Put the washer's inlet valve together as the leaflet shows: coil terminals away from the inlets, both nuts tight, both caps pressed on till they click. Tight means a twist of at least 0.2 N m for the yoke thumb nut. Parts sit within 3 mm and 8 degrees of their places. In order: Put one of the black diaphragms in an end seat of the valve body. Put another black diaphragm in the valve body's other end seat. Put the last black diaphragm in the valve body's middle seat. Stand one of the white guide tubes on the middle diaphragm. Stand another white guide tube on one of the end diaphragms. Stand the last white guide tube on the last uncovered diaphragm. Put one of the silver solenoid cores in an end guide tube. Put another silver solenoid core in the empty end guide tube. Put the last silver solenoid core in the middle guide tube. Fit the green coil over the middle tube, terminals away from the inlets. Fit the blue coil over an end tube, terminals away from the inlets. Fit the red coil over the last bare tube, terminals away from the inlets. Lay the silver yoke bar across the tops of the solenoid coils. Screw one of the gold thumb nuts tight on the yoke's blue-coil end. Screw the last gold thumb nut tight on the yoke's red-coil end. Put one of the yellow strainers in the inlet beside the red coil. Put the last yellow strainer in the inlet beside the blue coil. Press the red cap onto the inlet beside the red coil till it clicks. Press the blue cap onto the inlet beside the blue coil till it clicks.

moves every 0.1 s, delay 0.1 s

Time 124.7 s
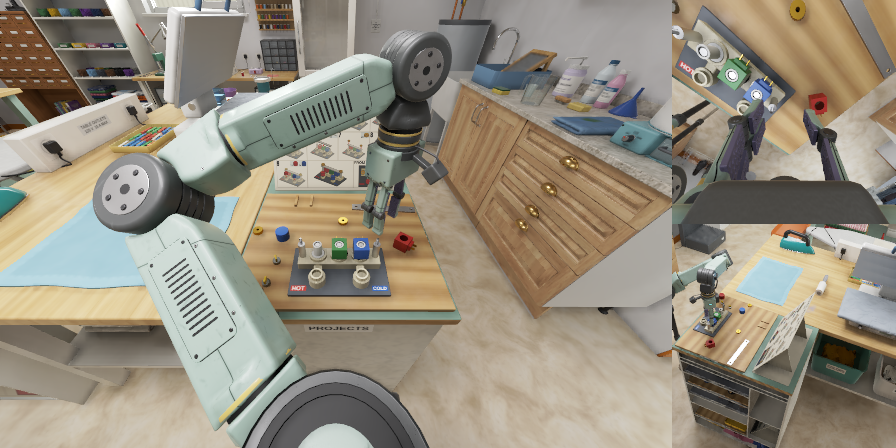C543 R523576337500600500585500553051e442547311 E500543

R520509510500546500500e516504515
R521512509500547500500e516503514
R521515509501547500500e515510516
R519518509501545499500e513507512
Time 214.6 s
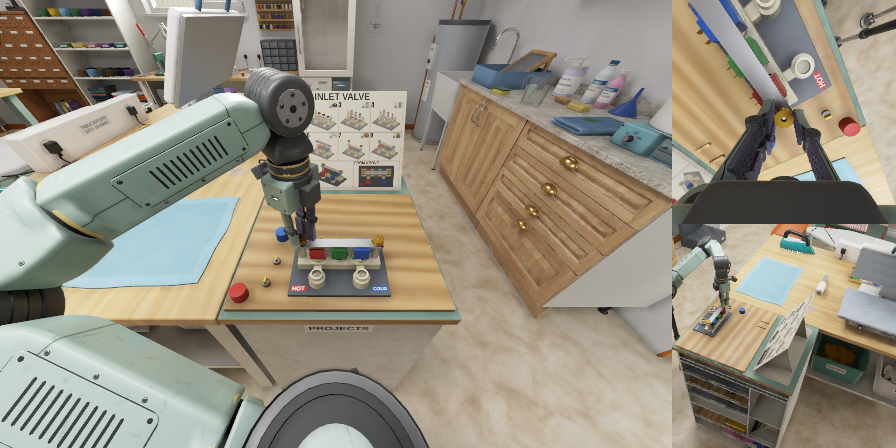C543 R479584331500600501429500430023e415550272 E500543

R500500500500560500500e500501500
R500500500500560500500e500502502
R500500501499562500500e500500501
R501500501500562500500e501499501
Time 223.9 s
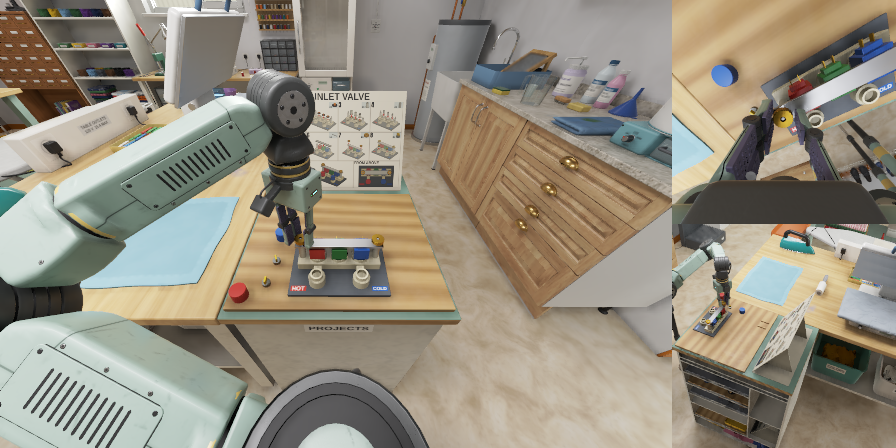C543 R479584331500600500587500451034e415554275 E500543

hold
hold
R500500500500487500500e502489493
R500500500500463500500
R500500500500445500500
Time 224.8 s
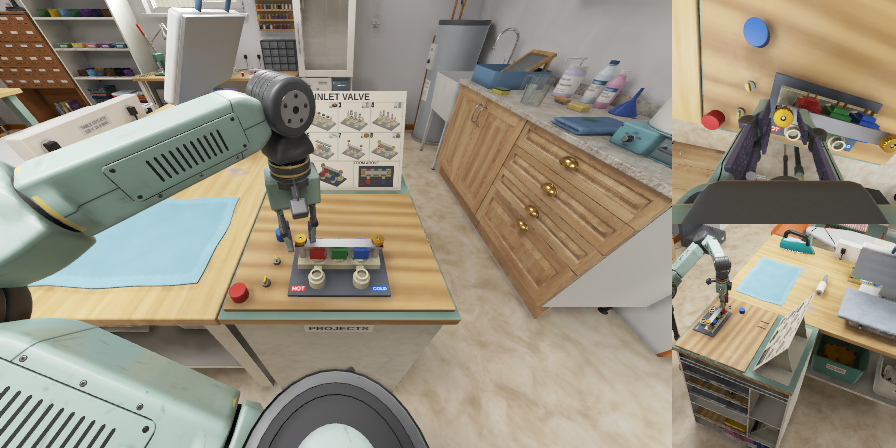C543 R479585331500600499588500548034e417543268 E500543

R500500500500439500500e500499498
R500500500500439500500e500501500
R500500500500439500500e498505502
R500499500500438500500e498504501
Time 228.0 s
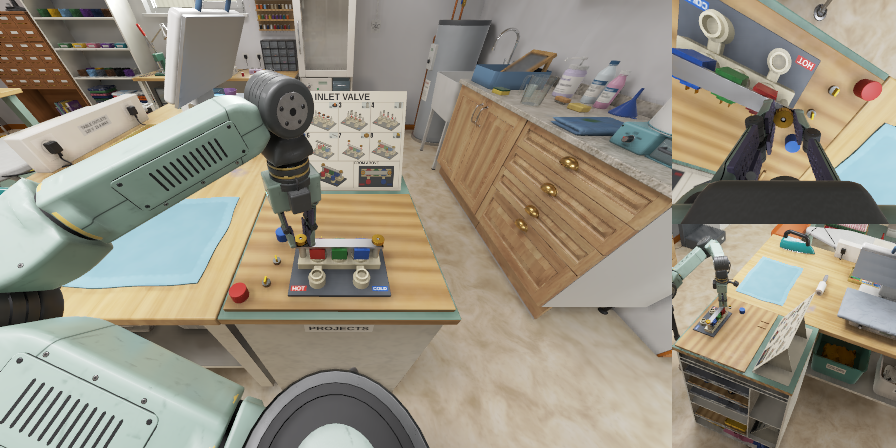C543 R479585331500600500403500477023e415550272 E500543

R501500500500561500500e500502502
R502500500500561500500e500499500
R502500500500561500500e501496498
R502500500500561500500e501498500
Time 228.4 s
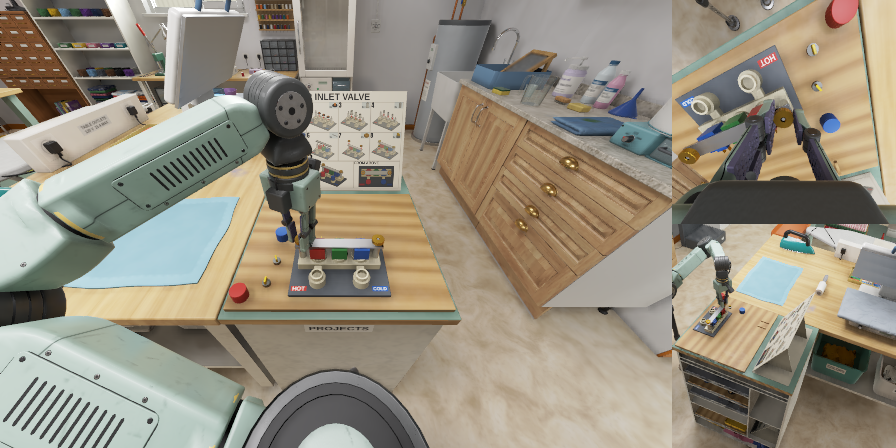C543 R478585331500600500421500561023e415550272 E500543

R502500500500561500500e501499501
R502500499500561500500e500502502
R502500499500562500500e500501502
R502500499500562500500e501498500
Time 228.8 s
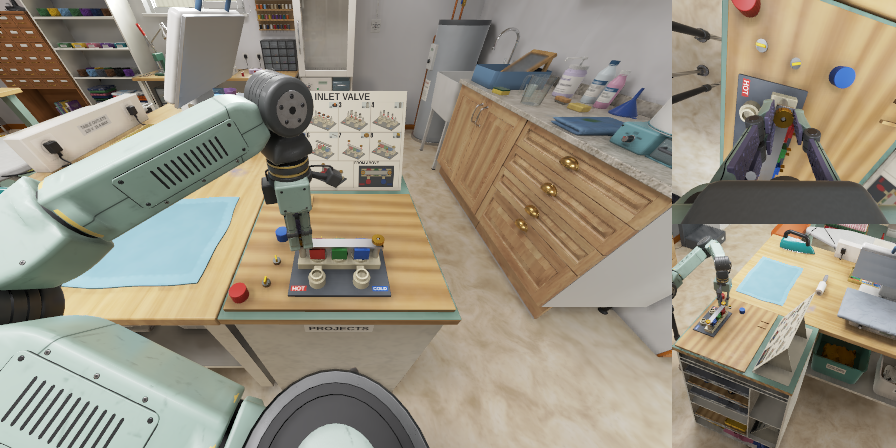C543 R478585331500600500510500600023e415551272 E500543

R502500499500560500500e501496498
R502500499499561500500e500500501
R502500498499561500500e500500501
R501500498499562500500e500499500
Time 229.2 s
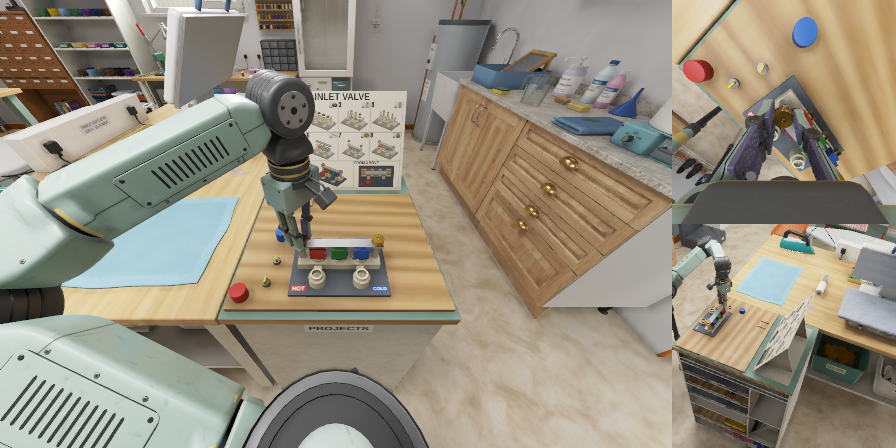C543 R479585331499600500576500565023e416550272 E500543

R501500499500562499500e500500499
R501500500500561500500e499504502
R501500500500562500500e500504504
R501500500500549500500
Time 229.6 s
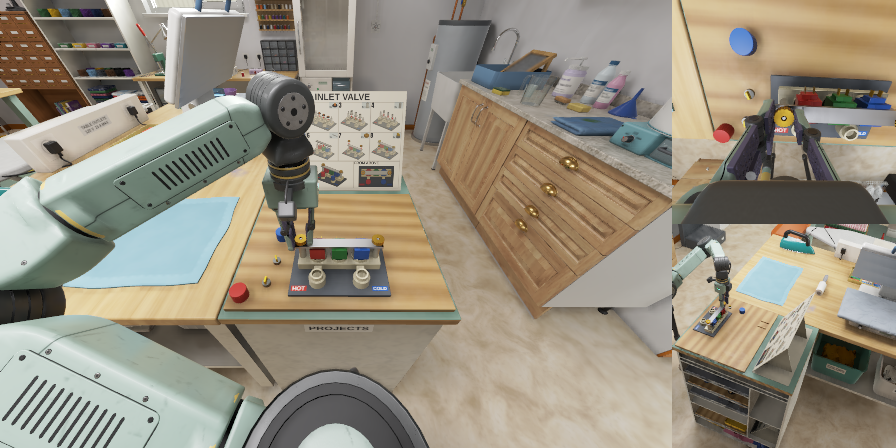C543 R479585331499600500598501482025e415551273 E500543

R501500500500525500500
hold
hold
R501499500500500500511
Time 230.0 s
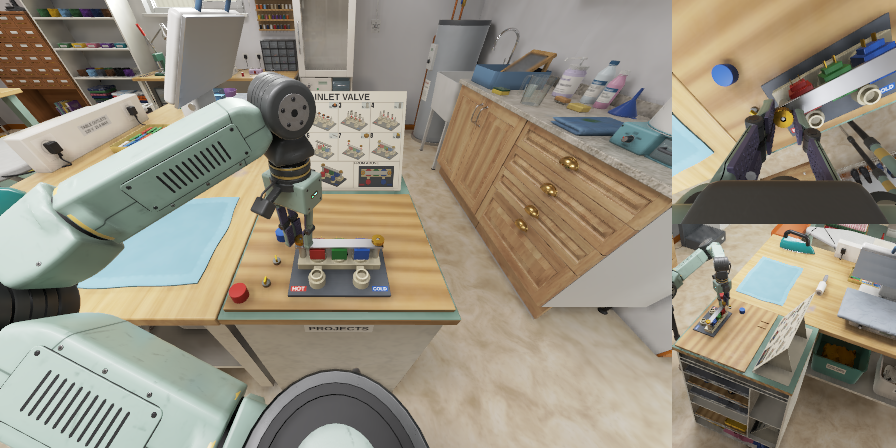C543 R479585331499600500587501451023e415554274 E500543

hold
hold
hold
hold
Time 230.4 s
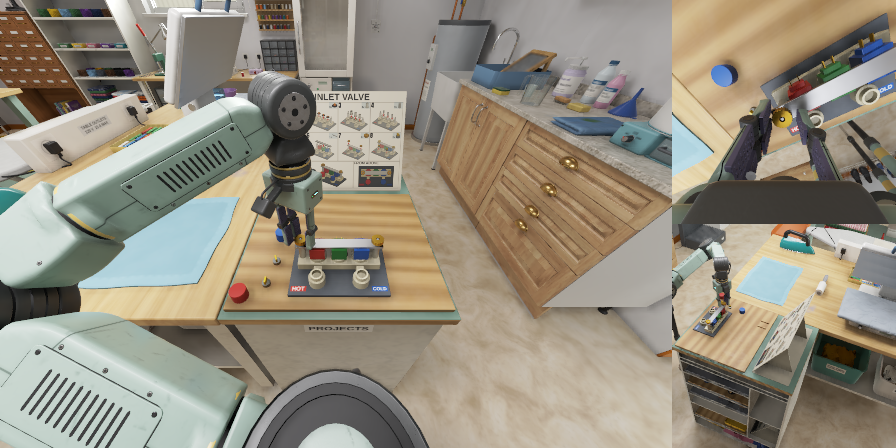C543 R479585331499600500587501451034e415553274 E500543

hold
R498490500500497500500e502491496
R494479500500491500490
R484477501500476500500
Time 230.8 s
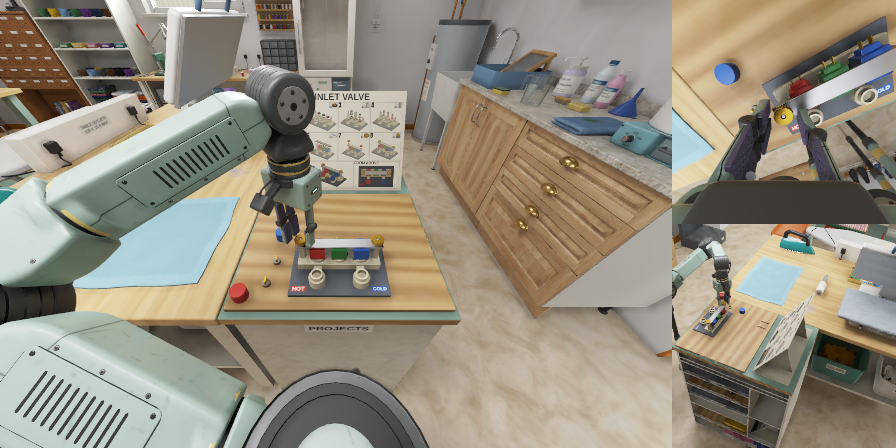C543 R478581331499600500590501456033e416550273 E500543

R475484502500462500500
R470499502500454499500e500483468
R471513502500454499500e499489468
R477528502500465500500e497499476
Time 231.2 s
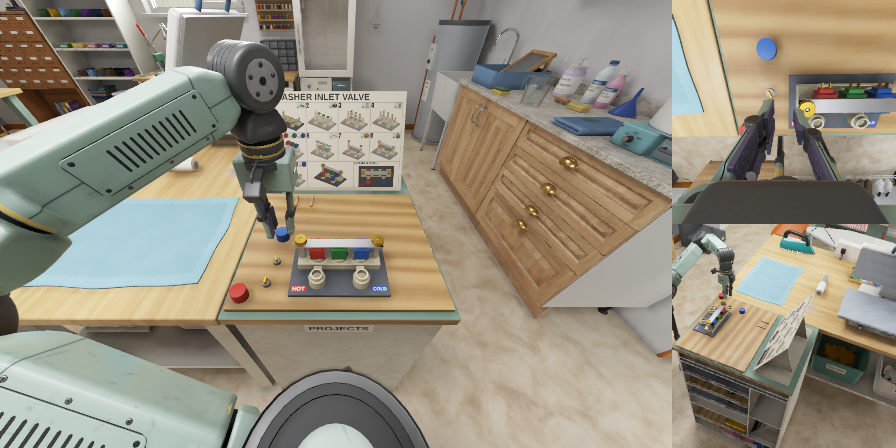C543 R467579332500600500599500516024e416544261 E500543

R486536501500479500500
R494534500500490500500
R498527500501496501500
R499518500
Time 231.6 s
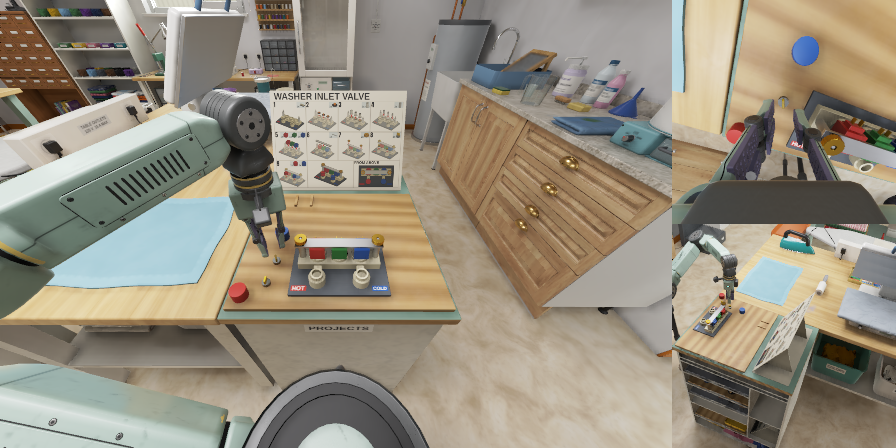C543 R463593332500600500593500535024e414547258 E500543

R500512500
hold
hold
hold
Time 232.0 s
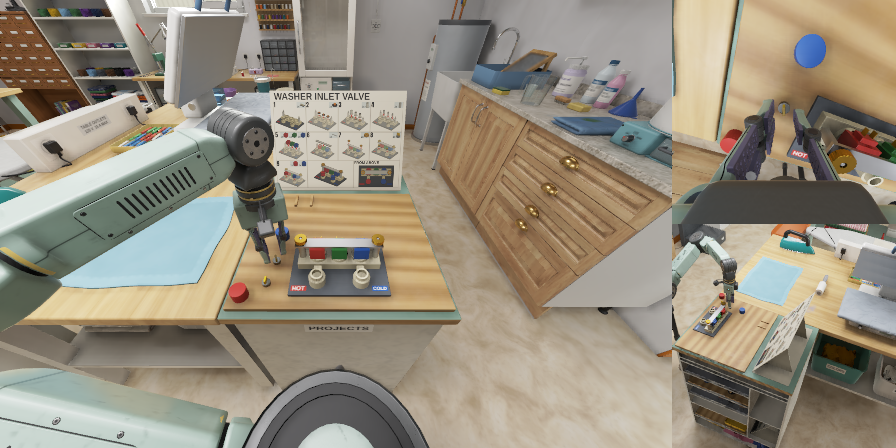C543 R463596332500600500594500535024e413549257 E500543

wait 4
R500503500500499500500
R500506500
R500509500500499499500
R500511500
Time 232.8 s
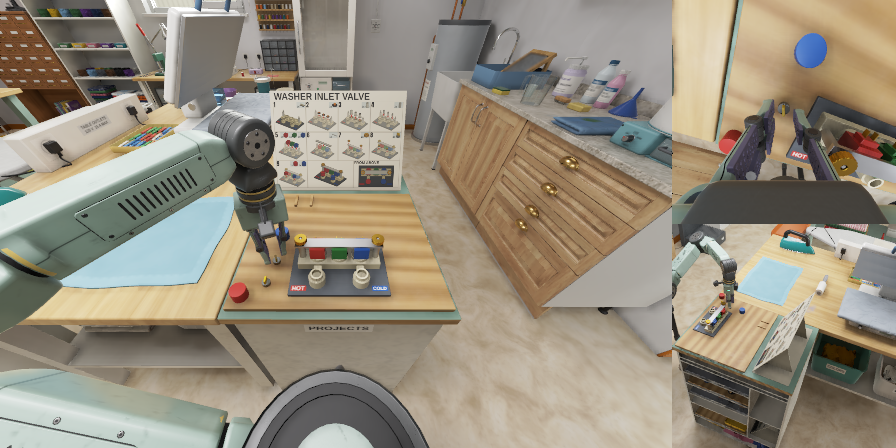C543 R463597332500600500593500536024e413550257 E500543

R500509500
R500505500
R500502500
hold
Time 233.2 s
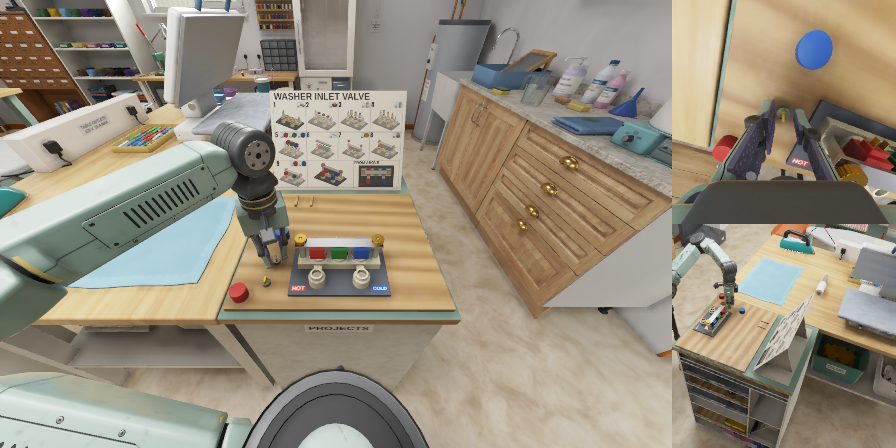C543 R463600332500600500593499537024e412551257 E500543

R500501500500500500476
hold
R500500500
hold
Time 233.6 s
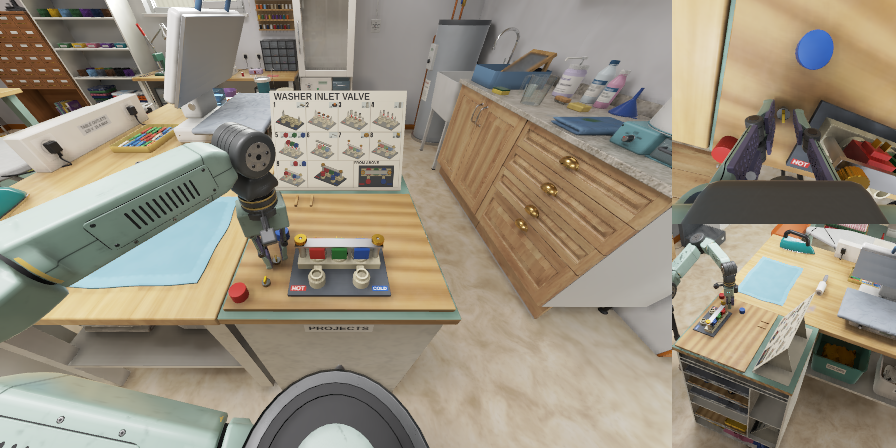C543 R463601332500600500593499537014e412551257 E500543

hold
hold
hold
hold
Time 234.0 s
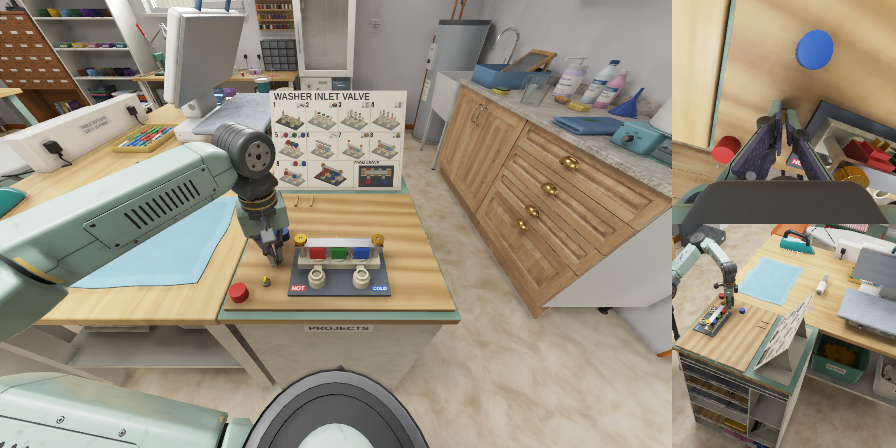C543 R463601332500600500593499537003e412551257 E500543

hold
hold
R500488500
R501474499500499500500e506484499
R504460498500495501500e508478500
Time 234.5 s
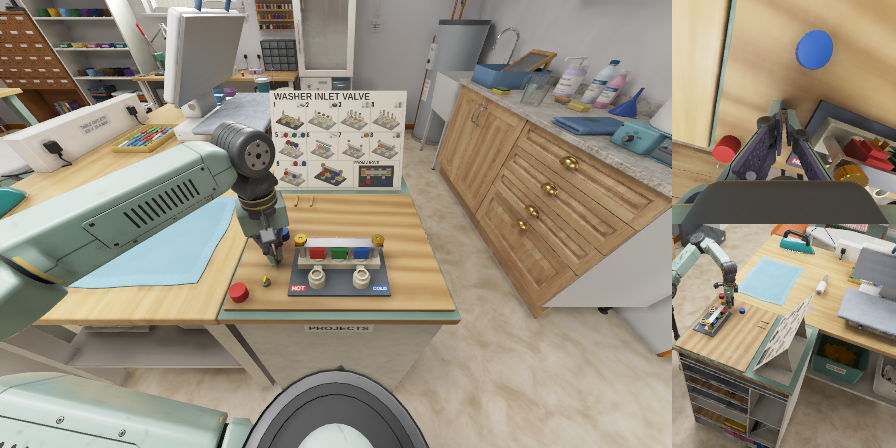C543 R463597332501600500593499537003e413548257 E500543

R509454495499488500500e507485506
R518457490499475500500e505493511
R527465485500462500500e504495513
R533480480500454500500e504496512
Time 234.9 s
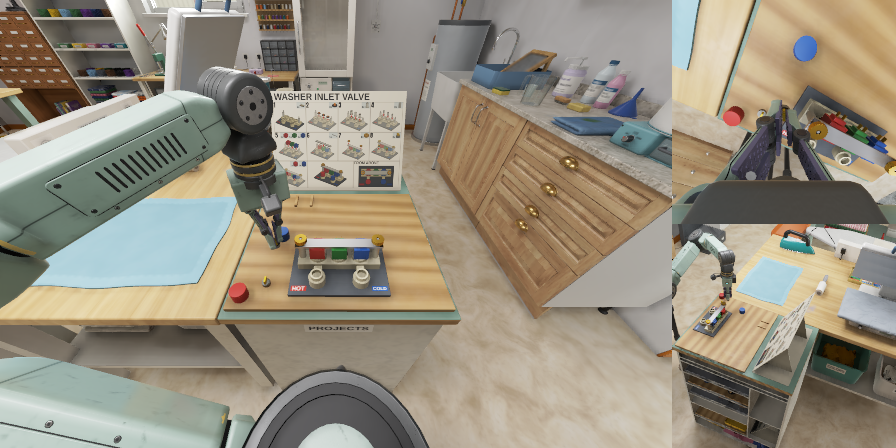C543 R470578328500600501575500566002e416544260 E500543

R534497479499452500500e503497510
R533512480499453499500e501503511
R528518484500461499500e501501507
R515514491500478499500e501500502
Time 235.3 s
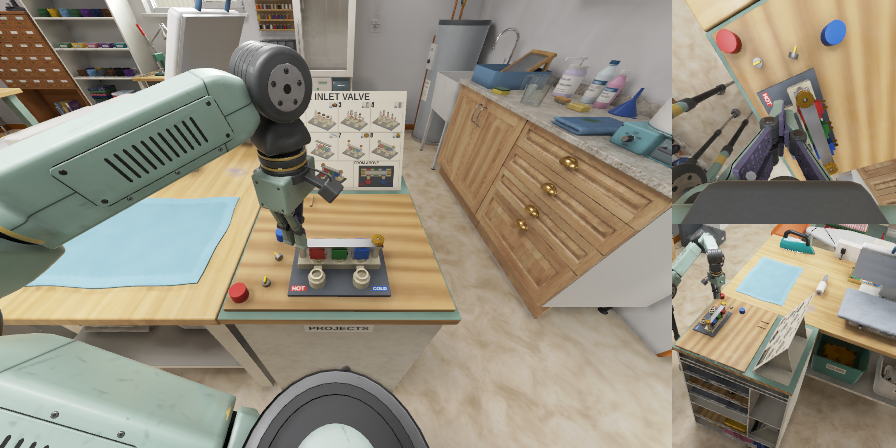C543 R482579321500600501526500596000e416543264 E500543

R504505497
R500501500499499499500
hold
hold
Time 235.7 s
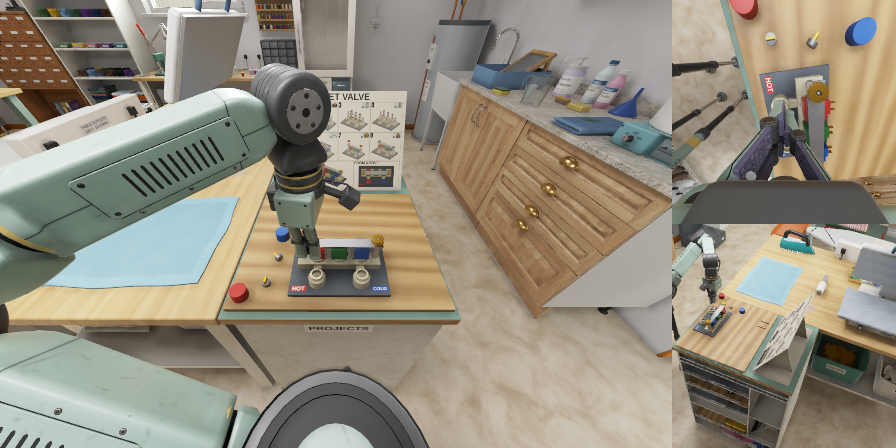C543 R484581319500600500514500599000e417543264 E500543

R499488501500495500500e502497501
R496476503500488500530e503495503
R492472506500473500500e502497505
R488476509500458500500e501499506
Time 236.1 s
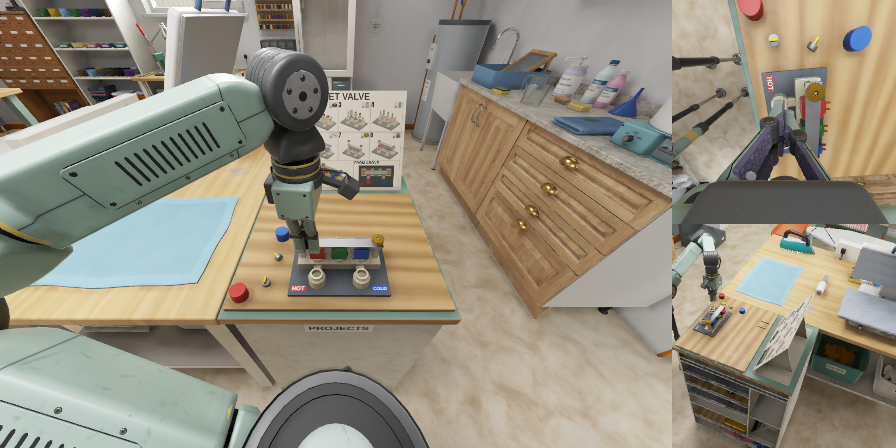C543 R483575320500600500501500600000e417542265 E500543

R486484510500451500500e501500503
R485491511500449500500e500501501
R485497511500448501500e500501500
R485501511500450501500e499500497
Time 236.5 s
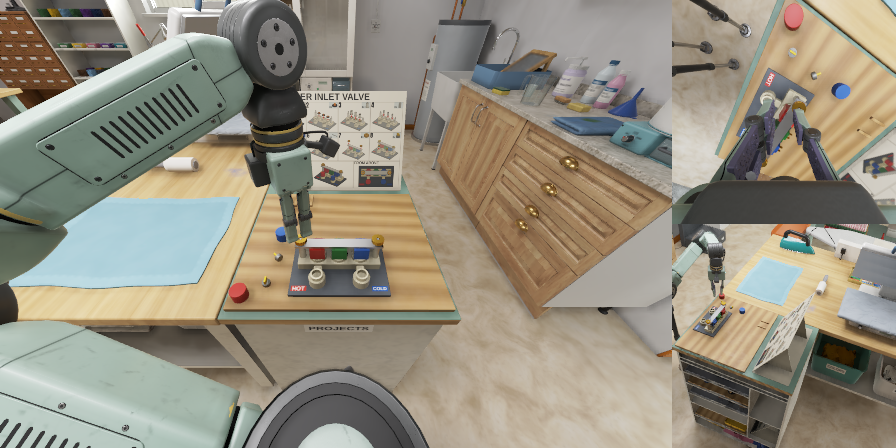C543 R477569325501600500436500576030e417542266 E500543

R485505511500449500500e499501496
R485508511500448500500e498501495
R485511511500448500500e498503496
R485514510500449501500e497504496
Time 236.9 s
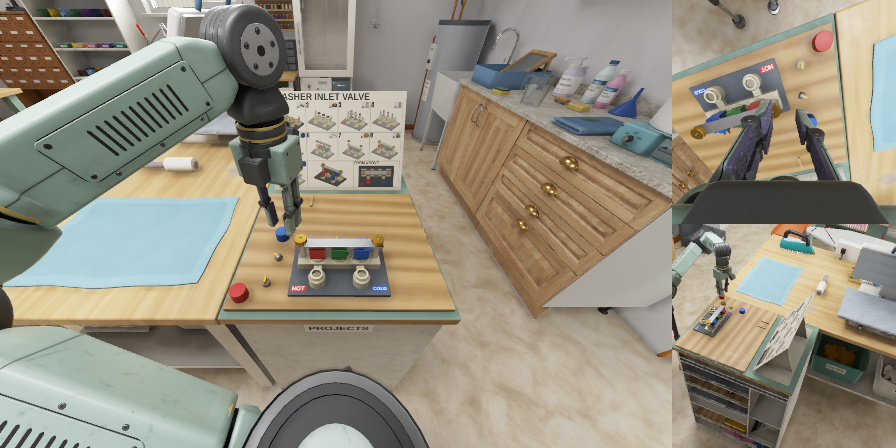C543 R470572330501600500400501503030e417543264 E500543

R485519510500449501500e497503494
R486524511501450500500e498501491
R487531509501455500500e498501489
R489536507500464500500
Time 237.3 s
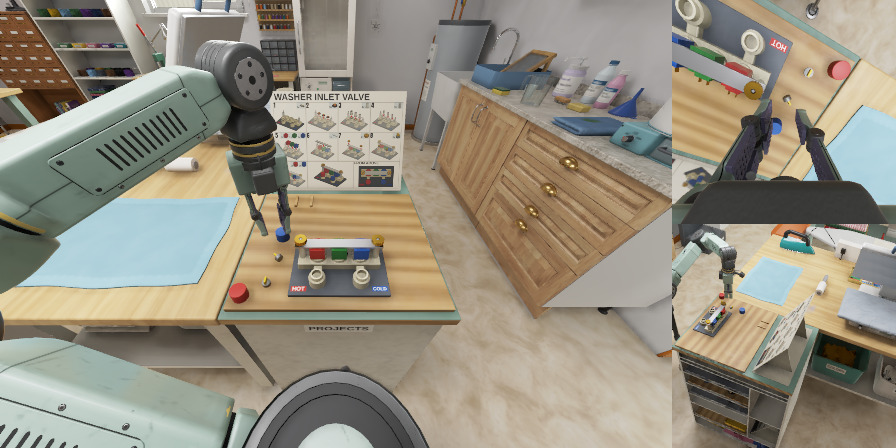C543 R465580334500600500418500443030e416544261 E500543

R493535504500477500500
R498528502501491500500
R500520501
R500512500
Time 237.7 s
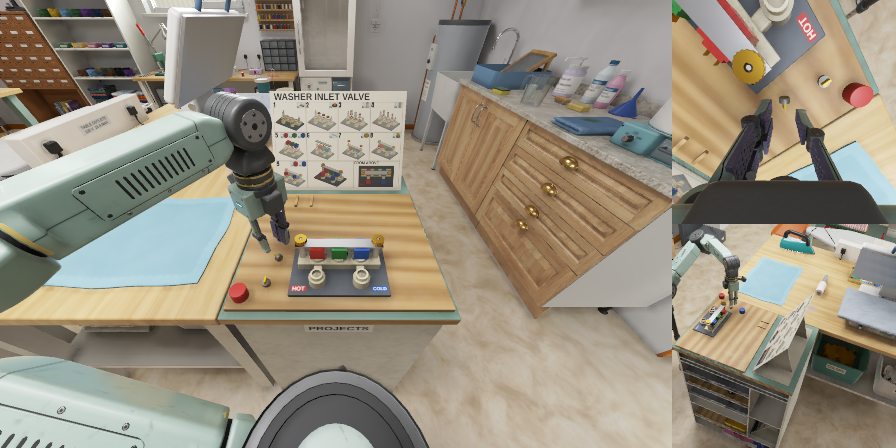C543 R462594335500600500437500422030e414546259 E500543

R500505500500500500500
hold
hold
hold
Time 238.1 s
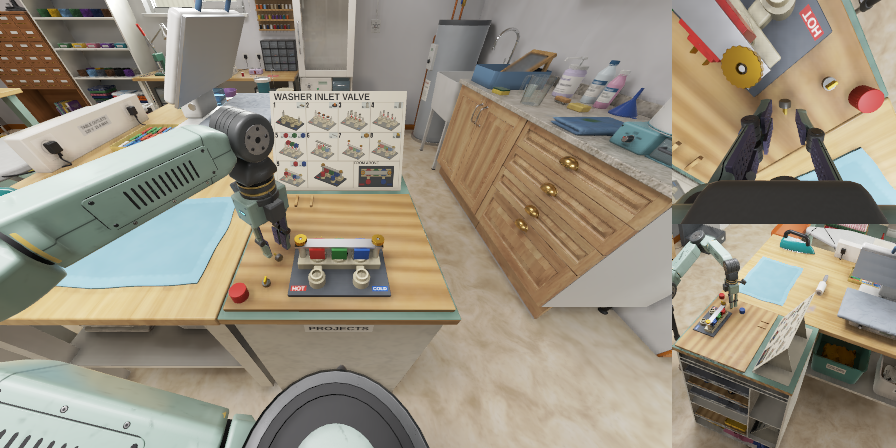C543 R462596335500600500438500422030e414546259 E500543

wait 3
R499503500497500496500
R498505501494501493500
R497508501492501491500
R498509501493501491500
